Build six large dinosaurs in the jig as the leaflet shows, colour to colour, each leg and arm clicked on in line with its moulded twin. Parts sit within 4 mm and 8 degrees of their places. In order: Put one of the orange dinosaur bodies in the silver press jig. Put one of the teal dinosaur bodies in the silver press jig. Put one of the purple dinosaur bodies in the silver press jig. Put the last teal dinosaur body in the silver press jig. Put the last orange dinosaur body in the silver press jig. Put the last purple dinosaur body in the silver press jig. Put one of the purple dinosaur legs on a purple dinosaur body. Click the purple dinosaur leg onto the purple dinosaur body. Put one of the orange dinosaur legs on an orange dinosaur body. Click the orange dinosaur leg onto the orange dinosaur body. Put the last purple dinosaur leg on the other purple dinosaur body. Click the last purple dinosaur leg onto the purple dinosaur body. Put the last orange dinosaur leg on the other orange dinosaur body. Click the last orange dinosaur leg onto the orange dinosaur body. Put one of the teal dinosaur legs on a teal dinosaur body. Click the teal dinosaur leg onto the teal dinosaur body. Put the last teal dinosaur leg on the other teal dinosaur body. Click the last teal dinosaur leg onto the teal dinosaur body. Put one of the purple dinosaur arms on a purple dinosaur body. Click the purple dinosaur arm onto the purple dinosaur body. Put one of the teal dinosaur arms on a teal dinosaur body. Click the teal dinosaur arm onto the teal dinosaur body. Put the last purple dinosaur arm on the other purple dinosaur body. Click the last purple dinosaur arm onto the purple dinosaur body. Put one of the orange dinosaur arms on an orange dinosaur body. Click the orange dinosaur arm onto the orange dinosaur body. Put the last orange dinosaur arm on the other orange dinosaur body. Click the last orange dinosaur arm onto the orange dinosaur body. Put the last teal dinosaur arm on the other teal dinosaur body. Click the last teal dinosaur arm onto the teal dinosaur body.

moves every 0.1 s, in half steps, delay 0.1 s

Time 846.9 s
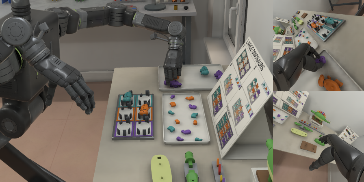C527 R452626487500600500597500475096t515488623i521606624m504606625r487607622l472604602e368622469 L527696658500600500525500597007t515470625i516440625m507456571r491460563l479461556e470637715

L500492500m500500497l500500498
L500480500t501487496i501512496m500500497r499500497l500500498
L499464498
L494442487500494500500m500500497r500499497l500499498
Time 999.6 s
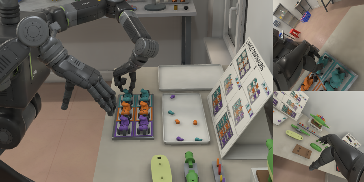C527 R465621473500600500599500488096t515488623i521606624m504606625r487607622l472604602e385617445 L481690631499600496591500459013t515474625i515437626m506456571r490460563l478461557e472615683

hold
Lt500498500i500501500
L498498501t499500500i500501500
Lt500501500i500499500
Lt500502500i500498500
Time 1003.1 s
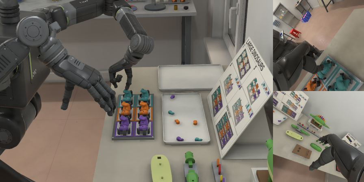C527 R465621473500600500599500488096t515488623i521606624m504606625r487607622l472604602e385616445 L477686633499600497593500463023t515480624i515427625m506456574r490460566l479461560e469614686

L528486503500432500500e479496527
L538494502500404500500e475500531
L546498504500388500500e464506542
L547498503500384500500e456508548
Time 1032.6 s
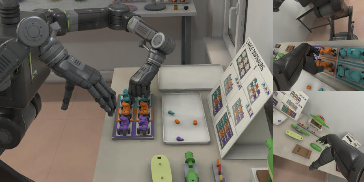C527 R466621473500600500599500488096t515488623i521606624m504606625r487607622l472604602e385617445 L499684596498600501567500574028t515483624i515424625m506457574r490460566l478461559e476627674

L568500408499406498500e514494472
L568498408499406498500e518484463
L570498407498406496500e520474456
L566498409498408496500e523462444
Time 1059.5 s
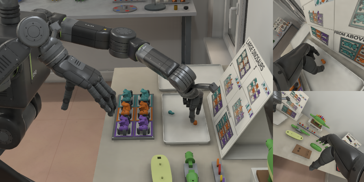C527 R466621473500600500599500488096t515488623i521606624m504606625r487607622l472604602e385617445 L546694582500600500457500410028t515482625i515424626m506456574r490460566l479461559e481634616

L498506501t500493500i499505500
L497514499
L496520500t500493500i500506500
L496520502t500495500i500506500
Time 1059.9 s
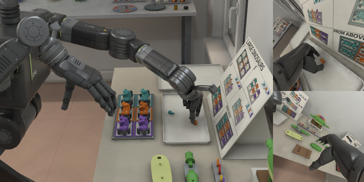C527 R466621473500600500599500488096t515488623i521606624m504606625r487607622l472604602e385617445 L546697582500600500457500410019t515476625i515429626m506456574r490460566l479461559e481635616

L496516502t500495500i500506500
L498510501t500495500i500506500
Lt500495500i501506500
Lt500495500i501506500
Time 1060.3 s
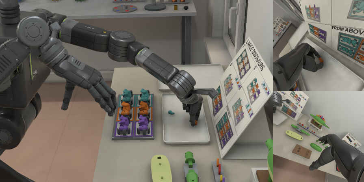C527 R466621473500600500599500488096t515488623i521606624m504606625r487607622l472604602e385617445 L545699582500600501457500410010t515470625i515436626m506456574r490460566l479461559e480637615

Lt500497500i500503500
Lt500497499i500505499m500500499r500500499l500500499
Lm500500498r500499498l500500498
Lm500500497
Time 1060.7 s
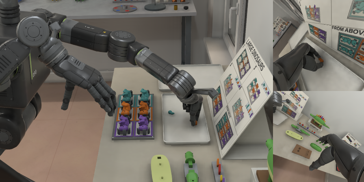C527 R466621473500600500599500488096t515488623i521606624m504606625r487607622l472604602e385617445 L545699582500600501457501410008t515470625i515437626m506456573r490460565l478461558e480637615

Lr500499498
hold
L499498503
hold
L499496503
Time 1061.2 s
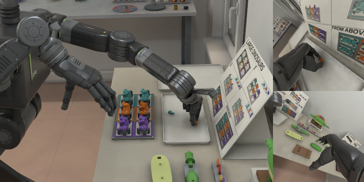C527 R466621473500600500599500488096t515488623i521606624m504606625r487607622l472604602e385617445 L545699582500600501457500410009t515470625i515437626m506456571r490459563l478461557e480637615

L498494501
L498486501
L499476503
L497470503
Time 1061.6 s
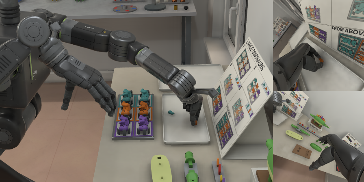C527 R466621473500600500599500488096t515488623i521606624m504606625r487607622l472604602e385617445 L545698582500600500457500410009t515470625i515437626m506456571r490459563l478461557e481636615

L497472503
L499482503
L499490503
hold
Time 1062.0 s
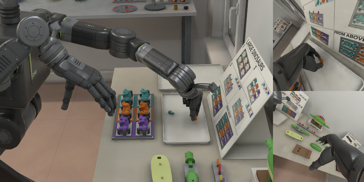C527 R466621473500600500599500488096t515488623i521606624m504606625r487607622l472604602e385617445 L546693582500600500457500410009t515470625i515437626m506456571r490459563l478461557e481634616

hold
hold
L485492507500520500500
L469486510500542500500e519488586
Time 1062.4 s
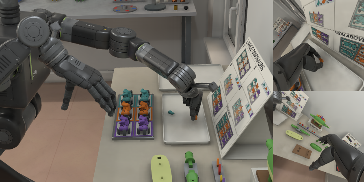C527 R466621473500600500599500488096t515488623i521606624m504606625r487607622l472604602e385617445 L545693582500600501453500411009t515470625i515437626m506456571r490459563l478461557e482634619

L455480516499560498500e520482616
L447480518498570501500e511480616
L442478517498576501500e502480616
L433474517499590503500e492472622
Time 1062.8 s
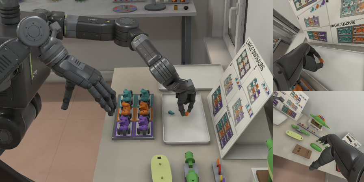C527 R466620474500600500599500488096t515488623i521606624m504606625r487607622l472604602e385616445 L535689585501600500419501442009t515470625i515437626m506456571r490459563l478461557e484630643

L423472519501606502500e481472632
L426476520500614500500e468474633
L434486519498618501500e459480624
L442494517498618501500e455484608
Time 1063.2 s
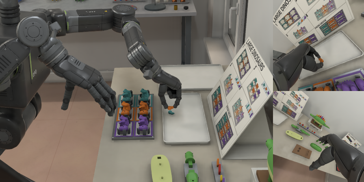C527 R465621473500600500599500488096t515488623i521606624m504606625r487607622l472604602e385616445 L521685588500600500401500515009t515470625i515437626m506456571r490459563l478461557e479625669

L446498516498616501500e456482588
L453496512498606501500e463474565
L461498511498592501500e475472542
L467498510498582501500
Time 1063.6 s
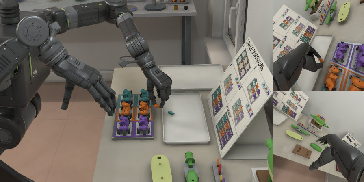C527 R465621473500600500599500488096t515488623i521606624m504606625r487607622l472604602e385616445 L510685591500600500437500577009t515470625i515437626m506456571r490459563l478461557e472620683

L469498510498580501500
L469496510498580501500
L467498510498580501500e501514497
L464500512498588501500e505522491
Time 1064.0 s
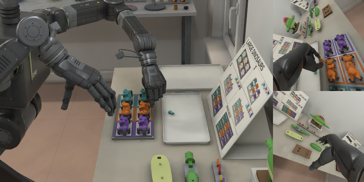C527 R465621473500600500599500488096t515488623i521606624m504606625r487607622l472604602e385617445 L504685593500600500487500599009t515470625i515437626m506456571r490459563l478461557e470621685

L459498512498596501500e512528479
L455500512499604503500e523528463
L451500513499612503500e529522452
L449500514499616503500e533514441
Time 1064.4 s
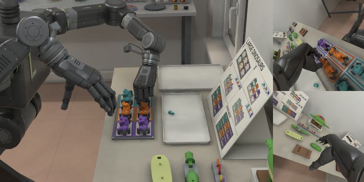C527 R465621473500600500599500488096t515488623i521606624m504606625r487607622l472604602e385617445 L495685595500600499555501584009t515470625i515437626m506456571r490459563l478461557e474625679

L449498514501618502500e534506434
L448498512501618502500e533502428
L449498514503616501500e530498430
L457502513503600501500e523496439
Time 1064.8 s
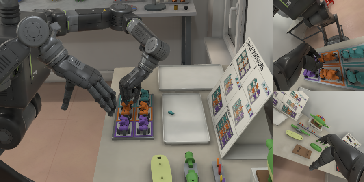C527 R466621473500600500599500488096t515488623i521606624m504606625r487607622l472604602e385617445 L484685597498600499598502518009t515470625i515437626m506456571r490459563l478461557e480626667

L467504510502578499500e516498453
L481506506502548499500e509500472
L491506504
hold
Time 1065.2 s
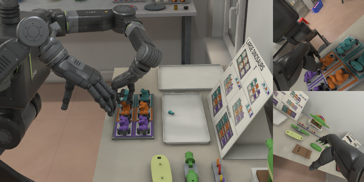C527 R465621473500600500599500488096t515488623i521606624m504606625r487607622l472604602e385617445 L480686599498600501598502479009t515470625i515437626m506456571r490459563l478461557e482626661

hold
L498500501
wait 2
L500504500
L502510499
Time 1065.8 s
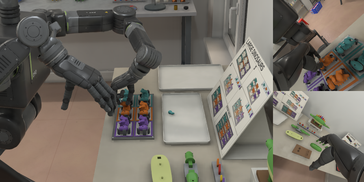C527 R465621473500600500599500488096t515488623i521606624m504606625r487607622l472604602e385617445 L480686599498600501598502480009t515470625i515437626m506456571r490459563l478461557e482626660

L500514500
L499512503
L499510503
L499510503
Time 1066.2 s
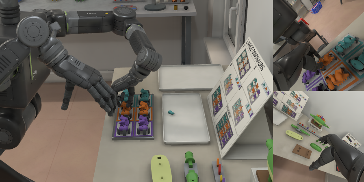C527 R466621473500600500599500488096t515488623i521606624m504606625r487607622l472604602e385617445 L480689598498600501598502480009t515470625i515437626m506456571r490459563l478461557e482628660

hold
hold
hold
Lt500499499i500502499
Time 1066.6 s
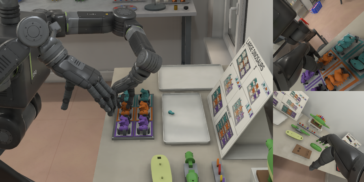C527 R465621473500600500599500488096t515488623i521606624m504606625r487607622l472604602e385617445 L480690598498600501598502480009t515470625i515438626m506456571r490459563l478461557e482628660

L501498502t499500500i500501500
Lt500501500i500499500
Lt500501500i500498500
Lt501502500i500497500
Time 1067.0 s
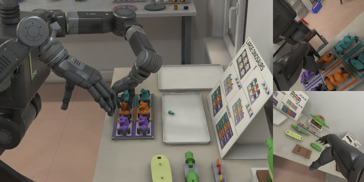C527 R465621473500600500599500488096t515488623i521606624m504606625r487607622l472604602e385617445 L480690598498600501598502480010t515471625i515437626m506456571r490459563l478461557e482628660

Lt500503500i499497500
Lt500503500i499495500m500500501r500500501l500500501
Lm500500502r500500502
Li500498500l501500502
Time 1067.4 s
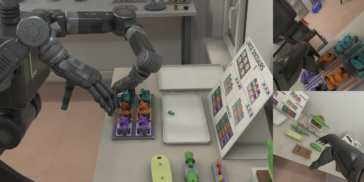C527 R465621473500600500599500488096t515488623i521606624m504606625r487607622l472604602e385617445 L480690598498600501598502480015t515474625i515433626m506456572r490459564l478461558e482628660

Lm500500502
L499496503r500501501
L499492503i500501499
L495486504t500499500
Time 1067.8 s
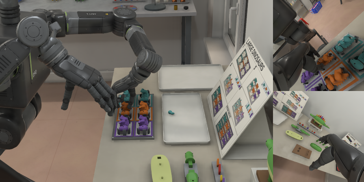C527 R466621473500600500599500488096t515488623i521606624m504606625r487607622l472604602e385617445 L480690598498600501598502480016t515475625i515432626m507456574r490460566l479461560e482628660

L488482508
L483484510
L481490511
L484500507
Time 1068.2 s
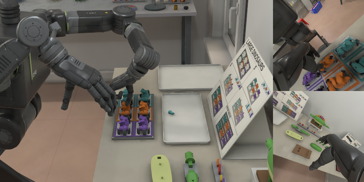C527 R465621473500600500599500488096t515488623i521606624m504606625r487607622l472604602e385617445 L477687600499600501598502480015t515474625i515433625m507456574r490460566l479461560e481627662

L491508504
L497516503501500502500
L499522503
L499526503t500501500
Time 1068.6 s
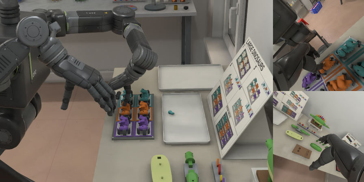C527 R465621473500600500599500488096t515488623i521606624m504606625r487607622l472604602e385617445 L476688600499600501598501480014t515473624i515433625m507456574r490460566l479461560e481628663

hold
L497514503t500502501e501502497
L497498503t500503501e501494497
L499490503e501492497
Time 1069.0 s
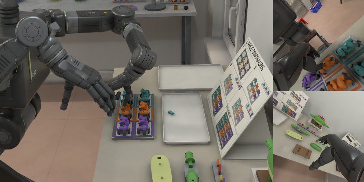C527 R465621473500600500599500488096t515488623i521606624m504606625r487607622l472604602e385617445 L476688600500600501598500480014t515473624i515433625m507456574r490460566l479461560e481628663

L499490503t500502501
Lt500500501
Lt500499500
hold
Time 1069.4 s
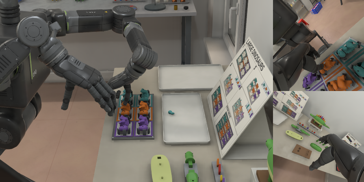C527 R465621473500600500599500488096t515488623i521606624m504606625r487607622l472604602e385616445 L476687600498600501598502480016t515475625i515433625m507456574r490460566l479461560e481626663

L503496501500498500500t500501499i500497500
L512488503500484500500t500508499i500492500
L528480503499464498500t500508500i500492500
L552484503499432498500
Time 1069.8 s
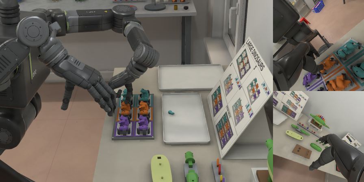C527 R465621473500600500599500488096t515488623i521606624m504606625r487607622l472604602e385616445 L478685600498600501600502491025t515480624i515426625m507456574r490460566l479461560e480626665

L572492505499406498500e481498550
L584500506499390498500i500499500e475498557
L588500504499384498500e472498559
L589498503499382498500e470498555
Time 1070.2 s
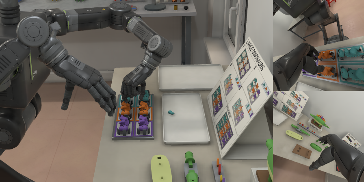C527 R466620473500600500599500488096t515488623i521606624m504606625r487607622l472604602e385617445 L494684601499600500581501559028t515483624i515424625m507456574r490460566l479461560e476626675

L588498504499382498500e472494550
L588498504499382498500e474486545
L587500502501384497500e477480537
L587508502501386497500e486476522
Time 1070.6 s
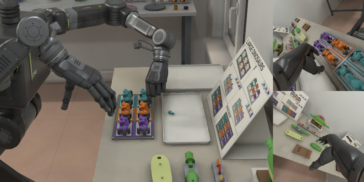C527 R465621473500600500599500488096t515488623i521606624m504606625r487607622l472604602e385617445 L512684601499600501512500599028t515483624i515424625m507456574r490460566l479461560e471623683

L580520501500396496500e496468506
L555538501498428496500e506480493
L529548500499466498500e509500487
L509540500499488498500
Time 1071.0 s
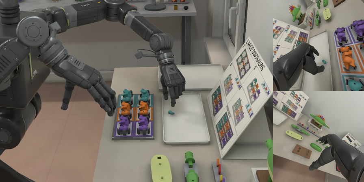C527 R465621473500600500599500488096t515488623i521606624m504606625r487607622l472604602e385617445 L524690601499600500462500592028t515483624i515424625m507456574r490460566l479461560e471620683

L503520501
hold
hold
hold
hold
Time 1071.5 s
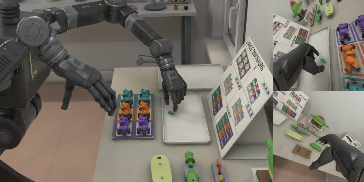C527 R465621473500600500599500488096t515488623i521606624m504606625r487607622l472604602e385617445 L525694601500600500459500591028t515483624i515424625m507456574r490460566l479461560e472621682

L500508500t500497500i500502500
L499518498t500494500i500504500
L499524498500498500500i500504500
L498522501t500495500i500504500
